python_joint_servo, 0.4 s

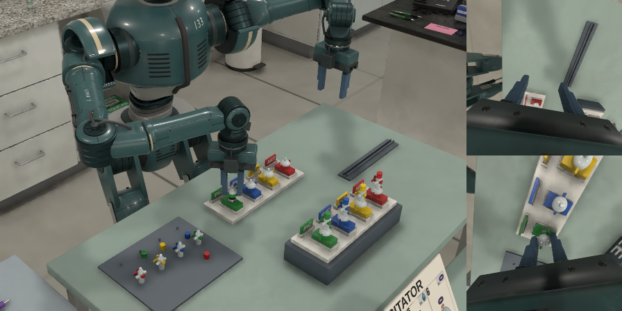R joints 78 23 -83 102 -101 94 -60, 421 -45 66, 1 0 -100, 67 74 1, 25. L joints 125 81 -111 124 -78 98 -36, 340 344 187, 0 -1 -100, 98 19 0, 60. Torso joints 421. Base. Camera 1382 -754 946, -67 50 -55, 59 81 1
right.servo_j([1.356, 0.405, -1.452, 1.778, -1.764, 1.642, -1.054])
right.gripper.move(0.025)
left.servo_j([2.187, 1.418, -1.945, 2.166, -1.360, 1.706, -0.634])
left.gripper.move(0.060)
torso.move(0.421)
base.move(0.000, 0.000, 0.000)

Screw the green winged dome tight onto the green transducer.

right.servo_j([1.339, 0.405, -1.467, 1.773, -1.785, 1.622, -1.066])
right.gripper.move(0.015)
